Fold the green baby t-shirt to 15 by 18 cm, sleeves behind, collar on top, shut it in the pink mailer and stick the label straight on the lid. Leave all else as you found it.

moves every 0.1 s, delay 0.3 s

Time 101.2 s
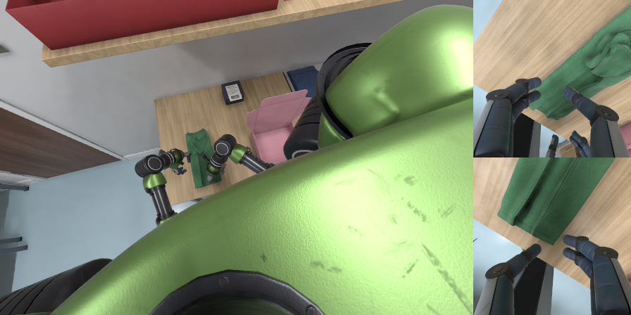C572 R473700295492600498557507582033t500474646i512525647m488524647e560651264 L433697305510599503552493585033t500525646i512475647m488475647e449655209

hold
hold
R499500499 L500500499 B500499500
R498500499 L498500499 B499498500
R496500498 L496499498 B498496500
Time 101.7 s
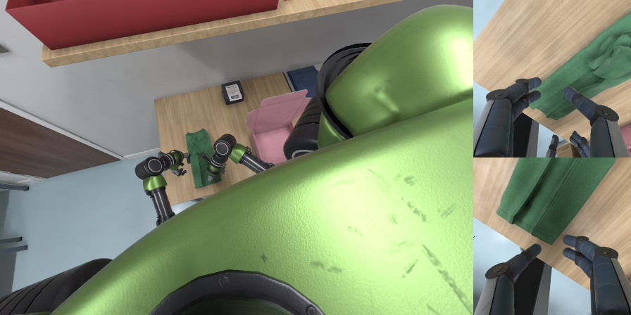C572 R473700295492600498555506583033t500474646i512525647m488524647e560652264 L433697304510599503550492586033t500525646i512475647m488475647e449655207

R495499498 L494499498 B498494500
R493499497 L493499497 B498493500
R491500497 L491500497 B497492500
R488500496 L489500497 B497490500
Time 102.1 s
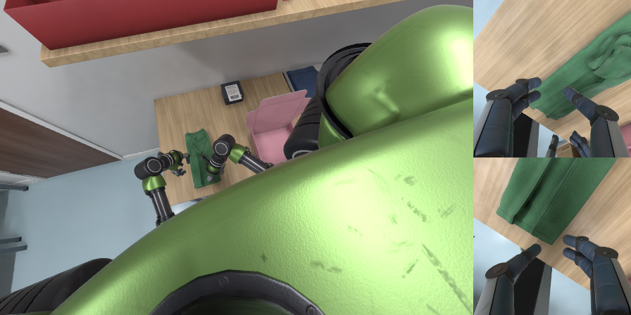C572 R476697294492600498554506584033t500474646i512525647m488524647e564649265 L436695302510599503549492587033t500525646i512475647m488475647e454652206

R487500496 L487499496 B496489500
R486499496 L486499496 B496488500
R485500495 L485499495 B495487500
R483499495 L483499495 B495486500
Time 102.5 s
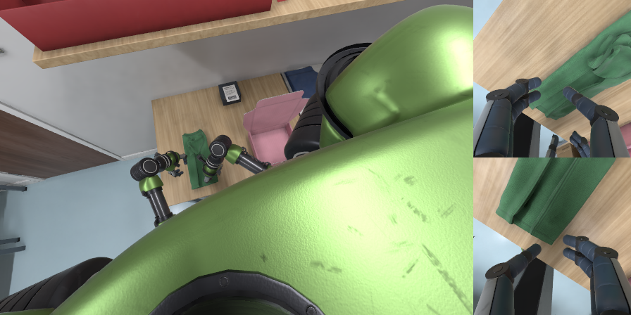C572 R470695292492600498556506583033t500474646i512525647m488524647e559648265 L430693301510599503550492586033t500525646i512475647m488475647e451650206

R483500495 L482499495 B495486500
R482499495 L482499494 B495485500
R481499494 L481500494 B495484500
R481499494 L482500494499500501500 B495484500
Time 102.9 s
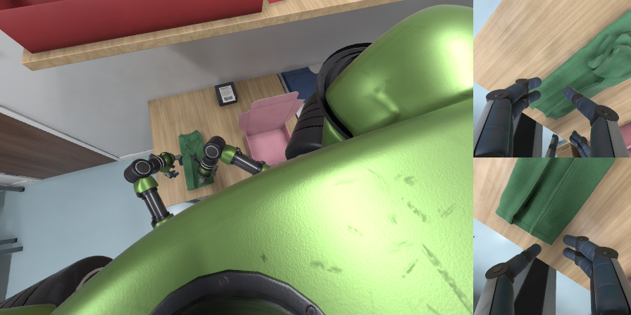C572 R468694289492600498555506583033t500474646i512525647m488524647e559648267 L428692297510599503550492586033t500525646i512475647m488475647e455649205

R482500494 L481500495 B494485500
R482500494 L481499494 B494485500
R481499494 L481499494 B495485500
R482499494 L482499494 B495485500
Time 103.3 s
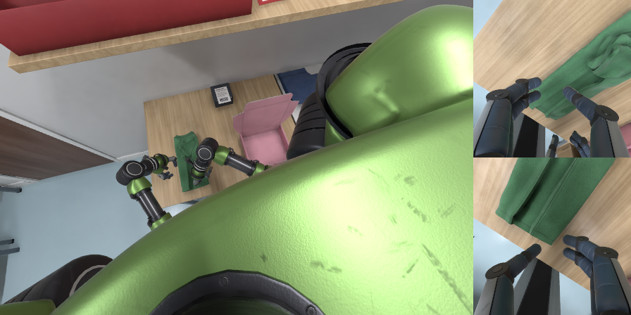C572 R456701292492600498555506583033t500474646i512525647m488524647e550655275 L417698300510599503550493586033t500525646i512475647m488475647e450656212

R482499495 L483500495 B495486500
R484500495 L484500495500500500500 B495487500
R485499495 L485499495 B496488500
R486500495 L486499496 B496488500
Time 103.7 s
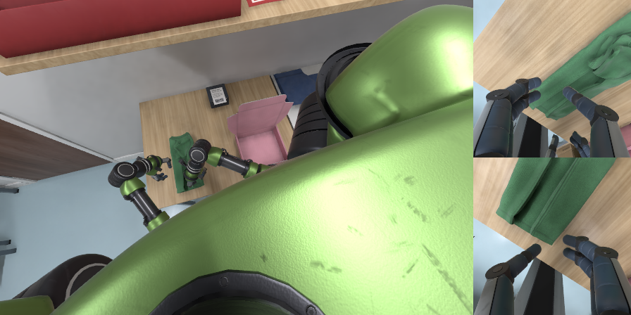C572 R454697286492600498555506583033t500474646i512525647m488524647e550652274 L415695295510599503550493587033t500525646i512475647m488475647e454653211

R488499496 L488499496 B497490500
R490500497 L490500496 B497491500
R491500497 L491500497 B498493500
R492499497 L493500497 B498494500
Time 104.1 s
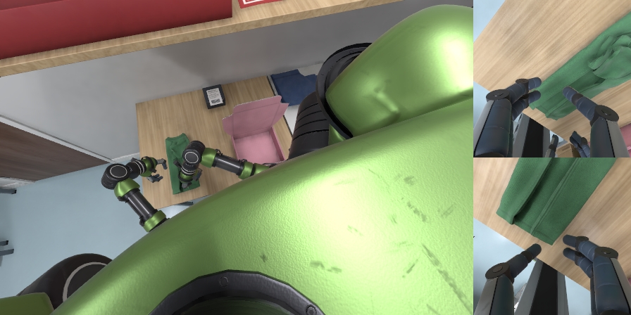C571 R443697287492600498556506582033t500474646i512525647m488524647e539653277 L404695296510599503551493586033t500525646i512475647m488475647e446653216

R495499498 L495499498 B498496500
R497500498 L496499498
hold
hold
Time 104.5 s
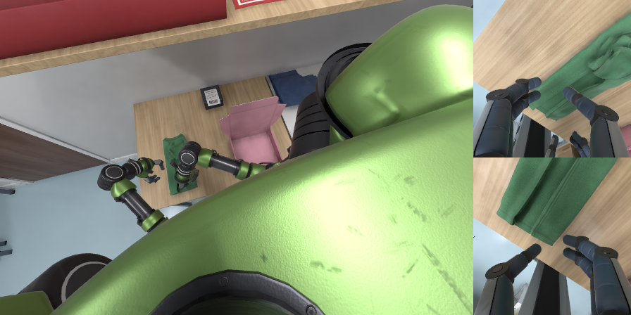C572 R444698284492600498554506584033t500474646i512525647m488524647e541654278 L404696292510599503549493587033t500525646i512475647m488475647e450654215

hold
hold
R501499500
hold
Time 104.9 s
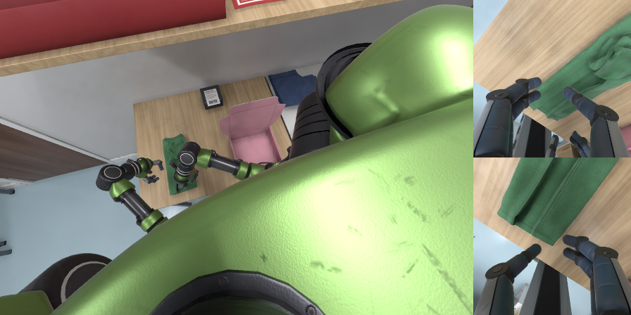C572 R443698284492600498554506584033t500474646i512525647m488524647e540654278 L403695292510599503549493587033t500525646i512475647m488475647e450654215

hold
hold
R501500500500498500500 L502499498500498500500
R501500500500496500500 L503500497500497500500
R500500500501493501500 L504500494499494500500
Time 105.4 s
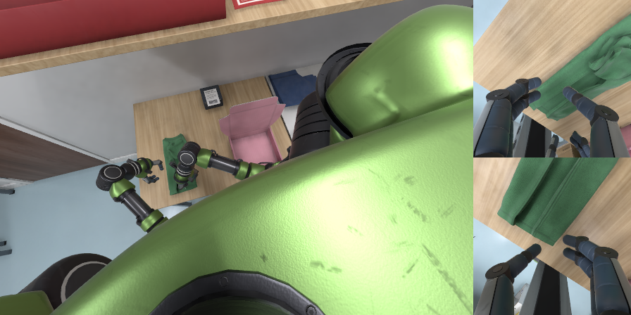C572 R443698284492600498554506584033t500474646i512525647m488524647e540654278 L403695292510599503549493587033t500525646i512475647m488475647e450654215

R500500499501491501500 L505500493499492500500
R500501500501488501500 L507501491499490499500
R500502500501486500500 L508502489499488499500
R499503500501485500500 L508504488499487499500
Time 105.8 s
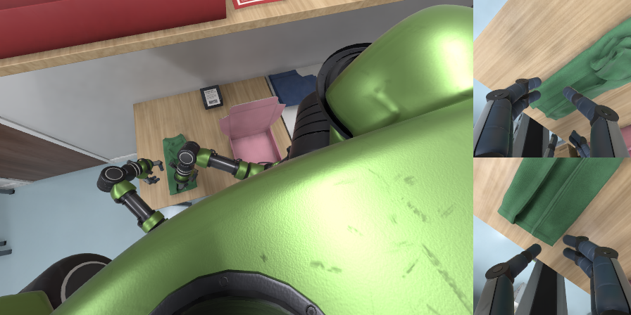C572 R443698284492600498551506586033t500474646i512525647m488524647e540654278 L404696291510599503546493589033t500525646i512475647m488475647e451654214

R499503499501484501500 L509505487499487500500
R499504500501484501500 L509506488499487500500
R500505500501484501500 L509507488499487499500
R500506500502484501500 L509508488498486499500
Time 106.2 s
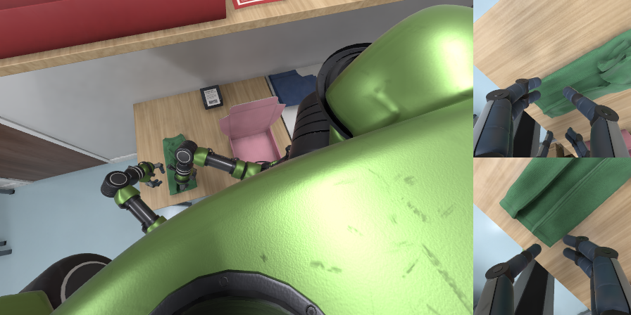C572 R443699284491600498534505594033t500474646i512525647m488524647e537653279 L406697287511599503531494595033t500525646i512475647m488475647e456653210

R499507499502484501500 L508509488498486499500
R499507499501484501500 L509509488499486500500
R499508499501484500500 L509510488499487500500
R499508499501484500500 L509511488499487500500
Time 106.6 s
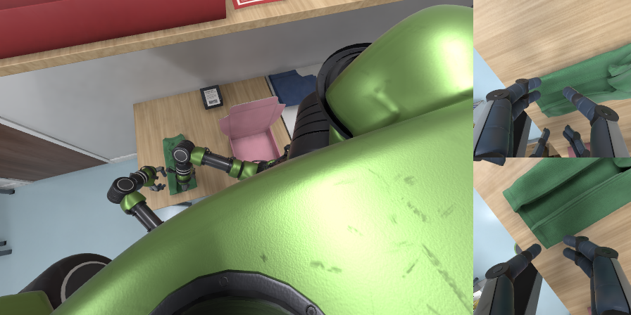C572 R442701284490599498514504599033t500474646i512525647m488524647e533653280 L409699283511599503515496599033t500525646i512475647m488475647e461652204

R499509499502484501500 L509512488499487499500
R499512500502484501500 L510515488499487499500
R499515499501485501500 L511518489499488500500
R499517499501487500500 L510520491499491500500
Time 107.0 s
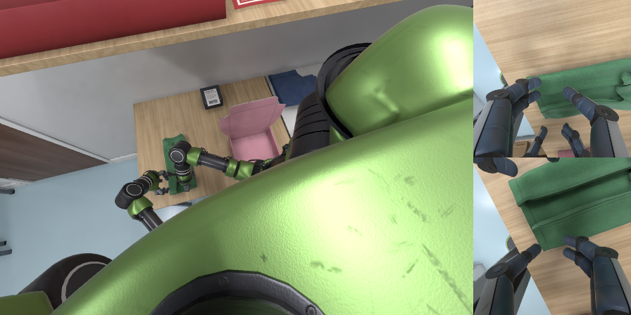C572 R441704284490599497494502600033t500474646i512525647m488524647e530653281 L412703279511599503498497600033t500525646i512475647m488475647e466651199

R500517499501490500500 L507519495499493500500
R501516500 L503516497
R501513500 L502512499
R501508500 L501507500
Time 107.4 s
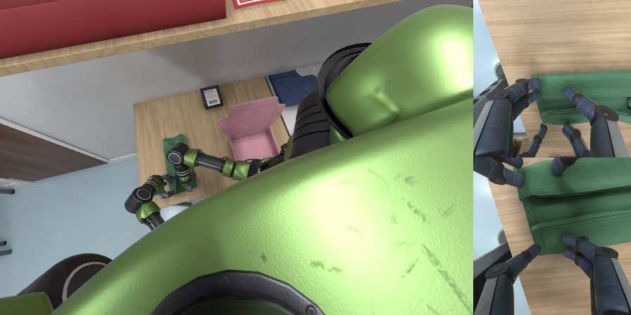C572 R441710284490599497477501597033t500474646i512525647m488524647e526652282 L415710276512599503485498599033t500525646i512475647m488475647e470649194

hold
Rm500501500
hold
hold
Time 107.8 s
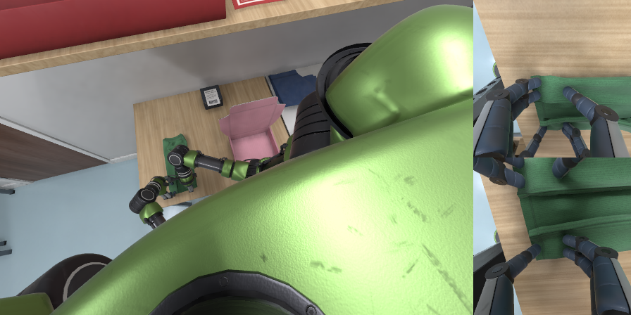C572 R441713284490599497474500596033t500474646i512525647m488524647e525652282 L416713275512599503482499598033t500525646i512475647m488475647e470649193

R500502501503500501500t500505500i500495500m500495500 L500502501498500499500t500495500i500505500m500505500
R500502502505500501500 L500502503495500499500
R500503503505500501500t500505500i500495500m500495500 L500502504t500495500m500505500
R500503503t500505500i500494500m500495500 L500502504497500499500t500495500i500504500m500505500
R500503504i500494500m500495500 L500502503t500495500i500504500m500505500
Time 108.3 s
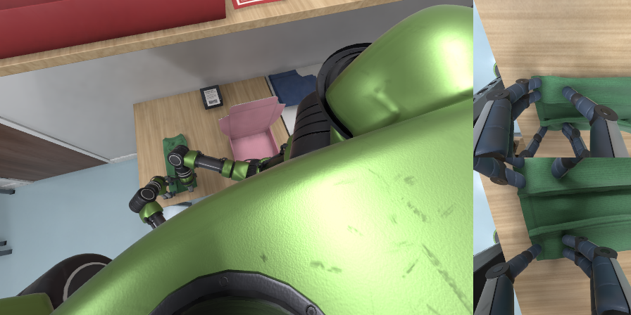C572 R440713284490599498474500596032t500475645i512524647m488524647e525652282 L416713276512599502482500598031t500524646i512476646m488476647e470649194

R500503504t500504501i500494500m500495500 L500502503t500495500i500504500m500505500
R500503505501500500500t500504501i500494500m500494500 L500502502t500496500i500504500m500506500
R500503505t500504501i500494500m500494500 L500502502t500496500i500504500m500506500
Ri500494500m500494500 L500502502t500496500i500504500m500506499
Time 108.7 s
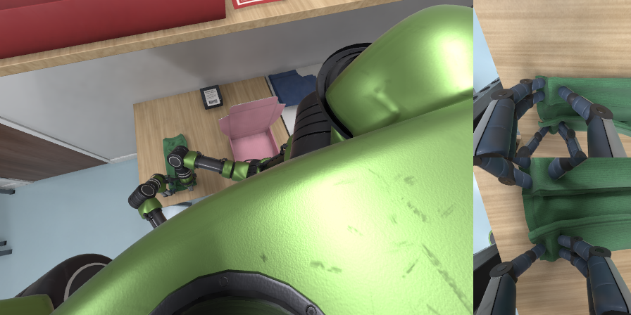C572 R440713285489599501473496596018t500481645i512517647m488517647e525652282 L415713277513599499482504598018t500517645i512482646m488483647e467650195

R500503504t500499500i500493500m500494500 L500502503t500496500i500504500m500506499
R500503504i500493500m500494500 L500502503t500496501i500504501m500506500
R500503504i500493499m500494499 L500502503t500496500i500504500
R501503503i500493499m500494499 Lt500495500i500505500m500506500
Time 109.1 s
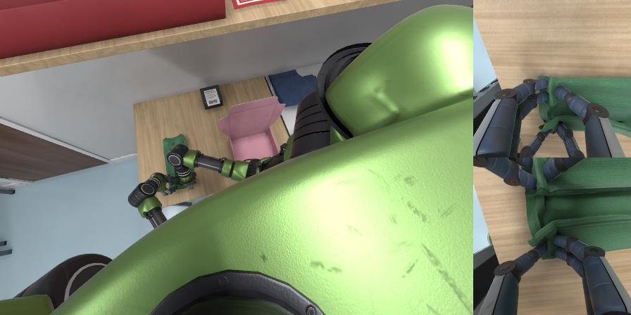C572 R439713287488599501473495596008t500485646i512511647m488510647e525652282 L415714278513599498482504598008t500513645i512486646m488489647e466650196

Ri500494499m500494500 Lt500495500i500506500m500507499
Rt500504499i500496498m500497499 Lt500499500m500503499
Rt500514494i500489494m500491495 Lt500493497i500506498m500508497
Rt500523489i500483490m500485491 Lt500483492i500513494m500516493
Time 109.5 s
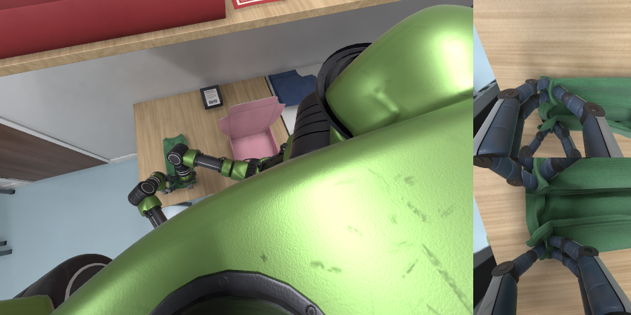C572 R439713288488599502473495596004t500482645i512504647m488504647e524652282 L415713279513599498482504598003t500509646i512488647m488491648e465651197

Rt500523488i500482489m500483490 Lt500475486i500520491m500523489
R501502500i500482490m500484491 Lt500474485i500520490m500524488
Lt500474485
Rt500521490
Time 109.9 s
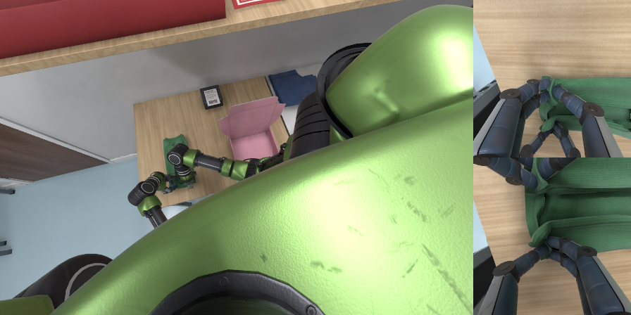C572 R439714288488599502473495596000t500487643i512501646m488500645e524652282 L415713279513599498482504598001t500509646i512490647m488492648e465651197

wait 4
R501499500501500500500 L501500500
R501497500502500500500 L501498500501500500500
R501493500504500501500 L500494501
R501489500505500502500 L500489502502500501500
R501485501507500502500 L500485503502500501500
R501482501508500502500 L500482503503501501500
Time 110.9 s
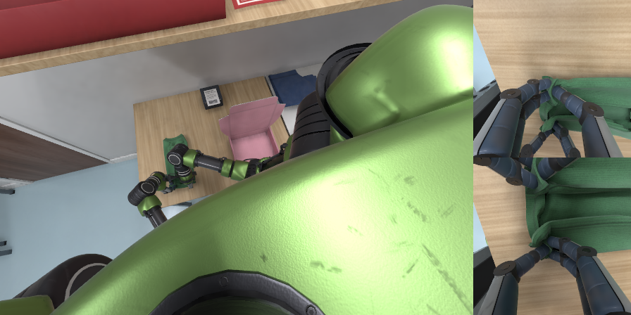C572 R439713288488599503473494596000t500488643i512501646m488500645e525652282 L415713279513599498482504598000t500508646i512491647m488492648e465651197

R500481503509500502500 L499481504503500501500
R500481503509500502500 L498481505503500501500
R499481505509500502500 L498481507
R499481506509500502500 L498480509
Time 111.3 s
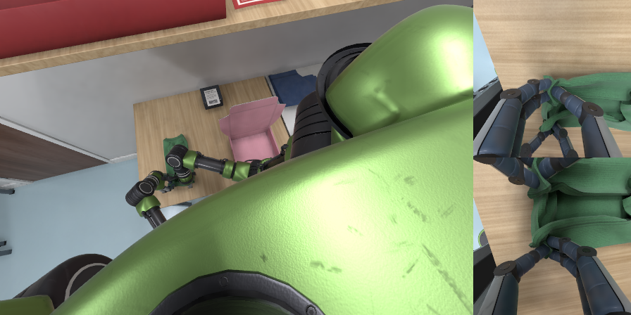C572 R440709288486598511473486595000t500488643i512501646m488500645e527652281 L415709280512599501482502598000t500507645i512491646m488493648e466650196

R498481508509500503500 L498480511
R498480510509500503500 L498480512
R498481512509500503500 L498481513
R498482513510500502500 L497481514
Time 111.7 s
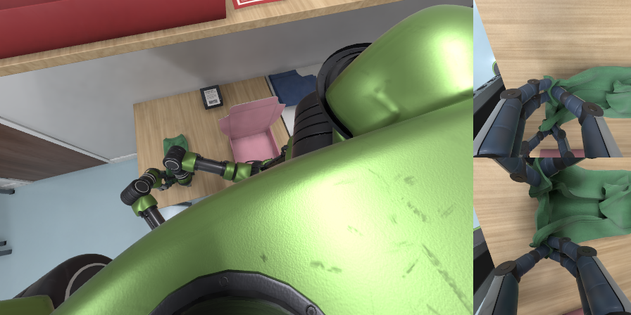C572 R439703290484597520474476594000t500488643i512501646m488500645e528653280 L414703282512599503482499598000t500507645i512491646m488493648e465651197

R497484513510500502500 L497483515
R497485514510500502500 L496484517
R497486516508500502500 L496486517
R496487518506500502500 L496487519
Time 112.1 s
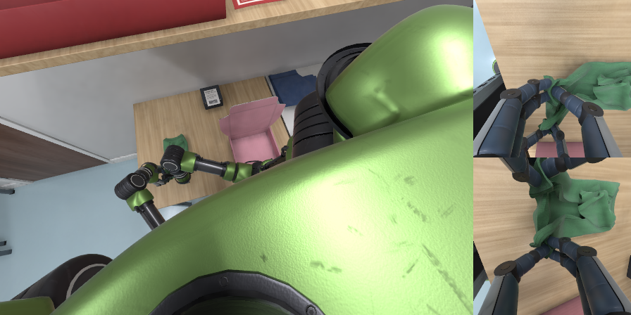C572 R438695295480593532475464590000t500488643i512501646m488500645e528653280 L413695287512599503482499598000t500507645i512491646m488493648e461652201

R495488520505501502500 L496488520
R495490522504501501500 L495489522
R495491524504500501500 L494490524
R495492525504500501500 L494492525
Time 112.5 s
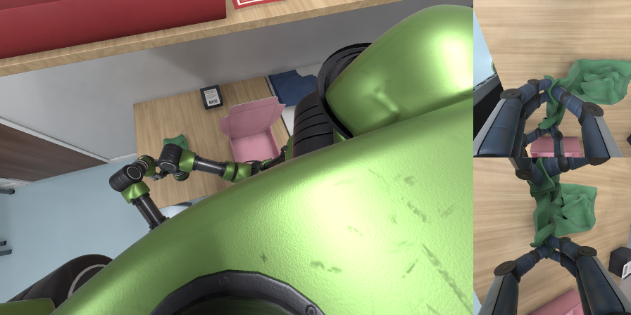C572 R436691300478589540476455586000t500488643i512501646m488500645e527653280 L411691293512599503482499598000t500507645i512491646m488493648e457653206

R494493526504500501500 L494493526
R494494526 L494494525500500500500
R494497525501500500500 L494496525498500499500
R494499525498500500500 L494499525496500499500
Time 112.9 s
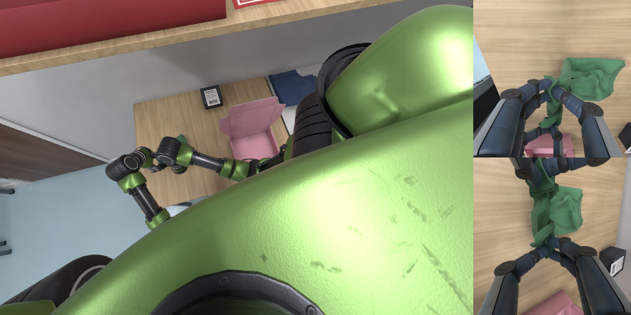C572 R434687309477586545477450584000t500488643i512501646m488500645e524652281 L408687302512599503482499598000t500507645i512491646m488493648e451654214

R494501525496500499500 L494502526495500499500
R495503526495500499500 L494503527494500499500
R495505525495500499500 L494505527493500498500
R495507525494500499500 L494506526493500498500
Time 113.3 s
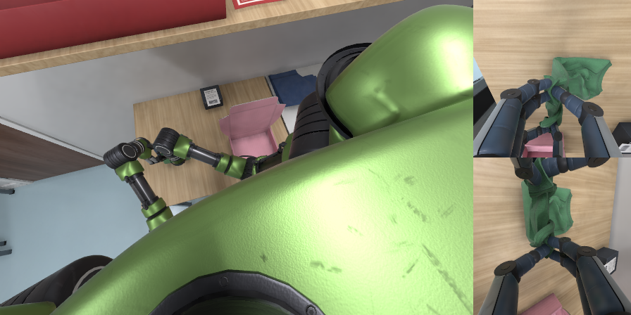C572 R431686318477586546477449583000t500488643i512501646m488500645e520651284 L406686311513599501482502598000t500507645i512491646m488493648e446653223

R495507524494500498500 L495507525493500498500
R495508523494500498500 L495508524493500499500
R495509521493500498500 L495509522493500499500
R495509520492500498500 L495510520493500498500
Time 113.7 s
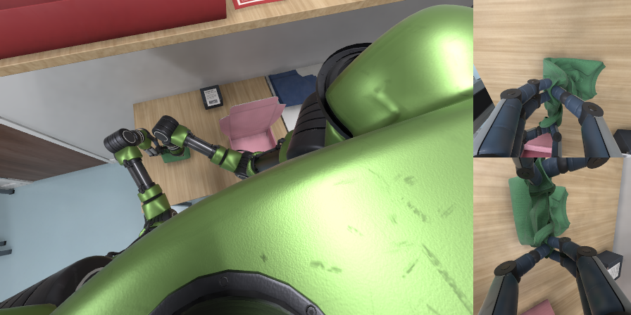C572 R429687326478588541477454586000t500488643i512501646m488500645e515649288 L404687319515599493482509598000t500507645i512491646m488493648e440651234

R496510519491500498500 L496510519493500498500
R496512518490500498500 L496512518493500498500
R497514517490500498500 L496514517493500498500
R497515517489500497500 L496516516492500498500
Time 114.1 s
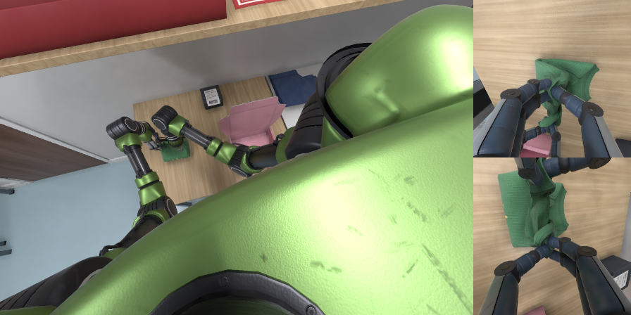C572 R427691335481593532475463590000t500488643i512501646m488500645e509646294 L401691329517597483483520596000t500507645i512491646m488493648e435647245

R496517515489500497500 L496518515492500499500
R496518515489500497500 L497519514493500499500
R497518512491500498500 L498518512494500499500
R499515509492500498500 L499515509495500499500
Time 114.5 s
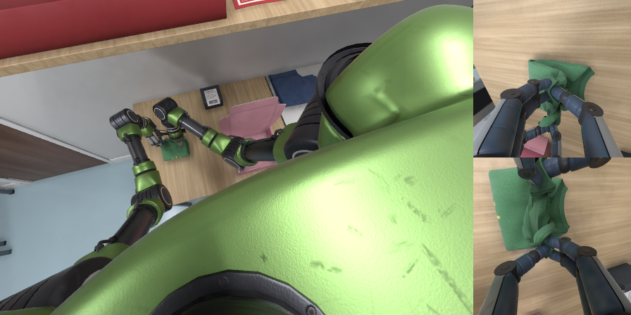C572 R425696341484597520474476594000t500488643i512501646m488500645e503642301 L400696335520594474484530594000t500507645i512491646m488493648e430642255

R500512506494500499500 L499512506496500499500
R501508504495500499500 L500508503497500499500
R500504502 L500504502
hold
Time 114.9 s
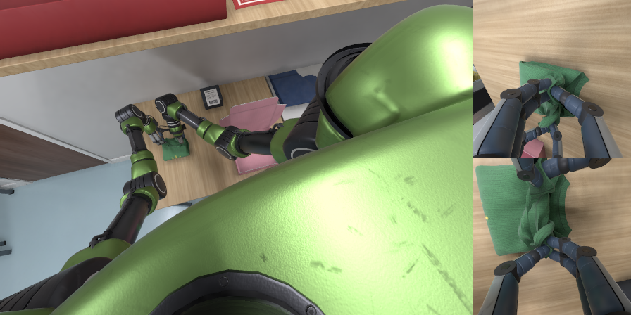C572 R424702345487599509474487596000t500488643i512501646m488500645e497636308 L399702339522591466484538591000t500507645i512491646m488493648e427635264

hold
hold
hold
R501501500501500500500t500517491i500486492m500488493 L500501499503500501500t500480488i500516492m500520490
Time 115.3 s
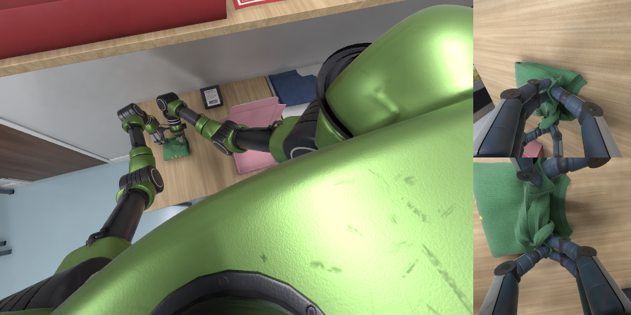C572 R424705347488599504473493596000t500488643i512501646m488500645e495634311 L398705340523590463485541590000t500507645i512491646m488493648e425632268

R501503501502500501500t500505497i500501497m500502498 L500502500506500502500t500495495i500504497m500505495
R500503502503500501500t500491501i500518500m500519501 L500503500508500502500t500513500i500489500m500488499
R500502502504500501500t500485503i500523501m500524502 L500503501508500502500t500519501i500484500m500483499
R499501503504500501500t500484503i500522502m500522502 L500502501508500502500t500520502i500483501m500481500
R500501503504500501500t500492502i500512501m500511501 L500502502508500503500t500511501i500491501m500489500
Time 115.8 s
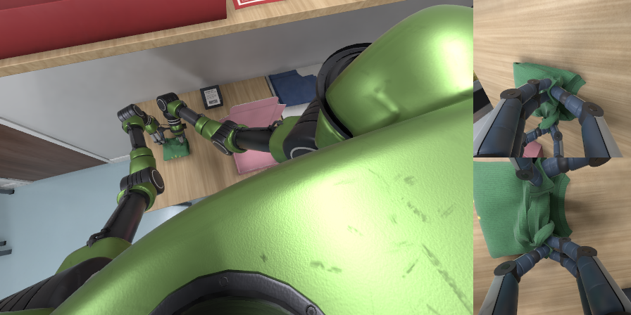C572 R424706347488599505474492596000t500488643i512502645m488501645e495634311 L398706340522591465485538591000t500507644i512491646m488492647e426634266

R500500503503500501500i500504500 L500500502508500503500t500503500m500496500
R500500503503500501500 L500499503508500502500
R499499504504500501500 L500499503508500502500t500499500m500501500
R499499505504500501500 L500499503507500502500i500501500
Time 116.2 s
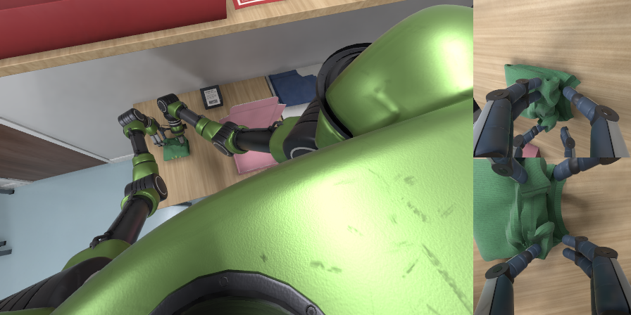C572 R423707348487599509474488596032t500475645i512524647m488524646e495635310 L398707341520594474484530594033t500526646i512476646m488476646e428637262

R499499505504500501500 L500499504507500502500
R500499505503500501500 L500499504507500502500
R500499506503500501500 L499499505507500502500
R499499507504500501500 L499499505507500502500
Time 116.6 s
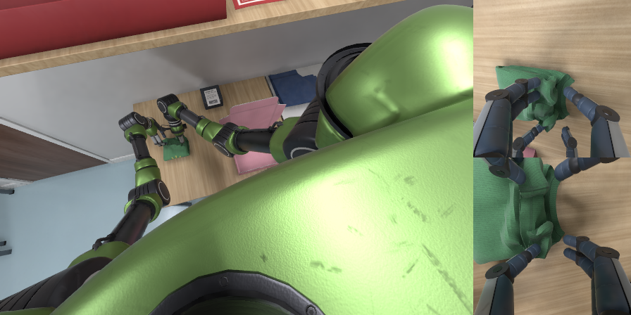C572 R423707350486598513474483595035t500474646i512526646m488525647e496635310 L397707343517597484483519597035t500527645i512474647m488475646e429640257

R499499507504500501500 L499499506507500501500
R499498506503500501500 L499500505506500501500
R500498504502500501500 L499499504505499501500
hold
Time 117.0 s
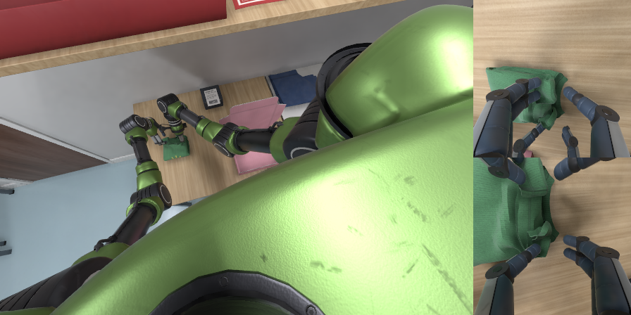C572 R422707353484597517474479594035t500473646i512525646m488525647e496635310 L397707345514599492483510598034t500526646i512475647m488475646e431642255

hold
hold
hold
R500500499 L502500495501500501500
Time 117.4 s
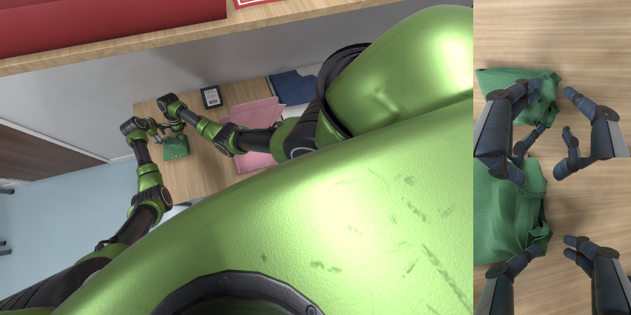C572 R422706355483597520474476594035t500473646i512525646m488525647e496635310 L396707347513599498482505598034t500526646i512475647m488475646e431643253

L503500492503501501500
L504500490504501501500
R500499499 L503499492504500501500
R499500499 L502501494
L501503497
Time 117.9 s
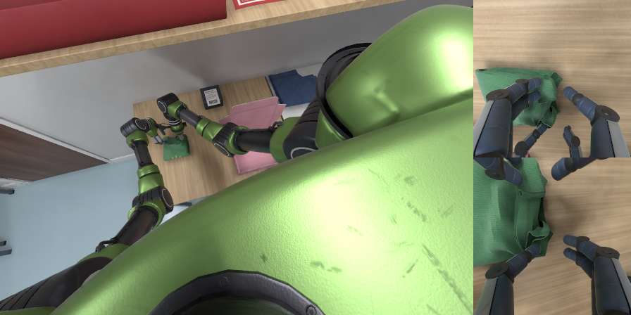C572 R421707355483597520474476594035t500473646i512525646m488525647e496635310 L397707346513599500482503598034t500526646i512475647m488475646e432644251

L501505499
L502505499
R500499499 L502503499
hold
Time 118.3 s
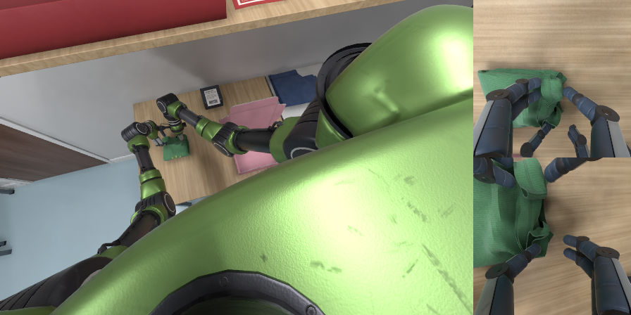C572 R421707355483597520474476594035t500473646i512525646m488525647e495635310 L397707344512599503482499598034t500526646i512475647m488475646e433646248

L501500499
hold
hold
R501500499t500505499i500496500m500496500 L500499502t500496500i500505500m500504500
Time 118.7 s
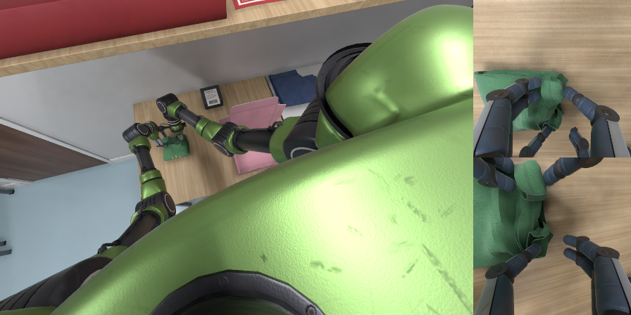C572 R421707354483597520474476594035t500474646i512525646m488525647e495635310 L398709344512599503482499598034t500526646i512475647m488475646e434646248

R501500498t500506499m500495500 L500499504t500495500
R502500497499500500500t500506500i500496500m500495500 L499498505t500495500i500506500m500504500
R502500497t500505500i500496500m500495500 L499498504t500495500i500506500m500504500
R502500497499500499500t500504500i500496500m500495500 L499498504t500495500i500506500m500504500
R501500497t500505500i500496500m500495500 L500498504t500495500i500506500m500504500
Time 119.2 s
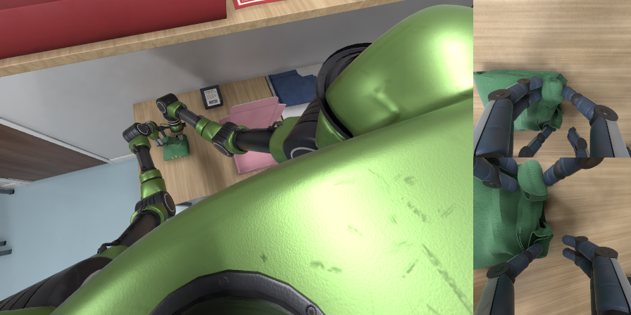C572 R421707354483597520474476594028t500477645i512523646m488522647e495635310 L397709344512599503482499598029t500523646i512478647m488477646e433645249

R501499497t500505500i500496500m500495500 L500497504t500495500i500506500m500504500
R501499497499500500500t500505500i500496500m500495500 L500497504t500495500i500506499m500504500
R502500497t500505500i500496500m500495500 L500497503t500495500i500506499m500504500
R502500497499500500500t500505500i500495500m500495500 L500497503t500495500i500506500m500504500
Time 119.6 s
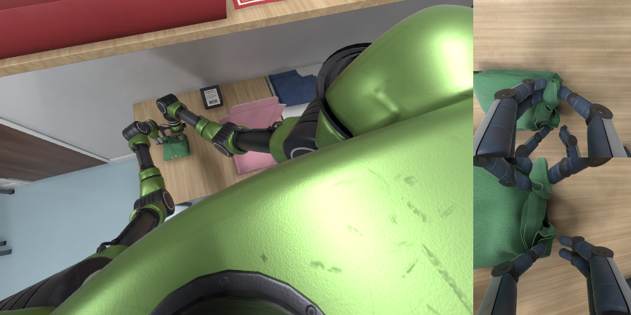C572 R421707353484597519474477594018t500483645i512519646m488517647e495635310 L397709346512599503482499598017t500518646i512485647m488482646e433644250

R502500497499500500500t500505500m500495500 L500496503t500494500m500505500
R501500497t500505500i500495500m500495500 L500496503t500494499i500507499m500505500
Rt500505500i500495500m500495500 Lt500493499i500508499m500505500
Rt500505500i500495500m500495500 L500498500t500498499i500509498m500506500
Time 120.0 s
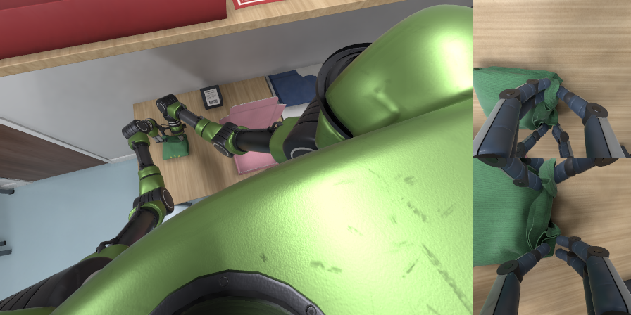C572 R421707353484597518474478594006t500489645i512514646m488511647e495635310 L397708348512599503482499598008t500513646i512490647m488486647e432644251

R501499499t500505500i500495500m500495500 Li500504498m500507499
Ri500495500m500494500 Lm500508499
Ri500495500m500495499 Lm500508499
Ri500494499 Lm500508499
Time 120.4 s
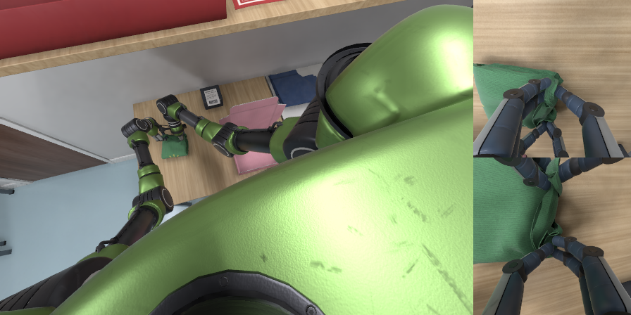C572 R421708352484597517474479594000t500495646i512508647m488506647e495635310 L396707348512599503482499598004t500511647i512491649m488489648e432643252

Rt500508497i500495498m500493497 Lt500492497i500508497m500506497
Rt500517491i500489494m500485493 Lt500482492i500515494m500513493
Rt500525485i500482490m500479489 Lt500474486i500522489m500519489
R501499499t500526483i500481489m500478487 Lt500472484i500523488m500521488
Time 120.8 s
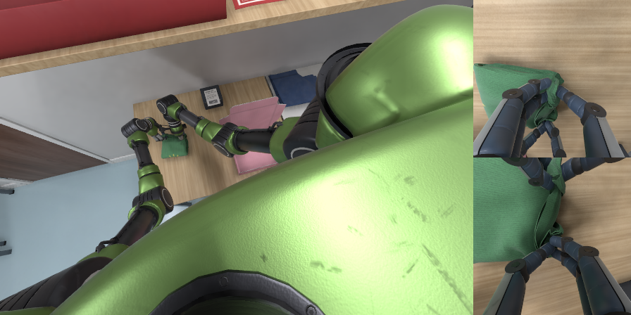C572 R421708352484597517474479594000t500496647i512505647m488504648e495635310 L396707348512599503482499598004t500513647i512491648m488493648e432643252

Rt500524484
Rm500480488
hold
hold
R501498499499500500500t500513491i500490494m500489493
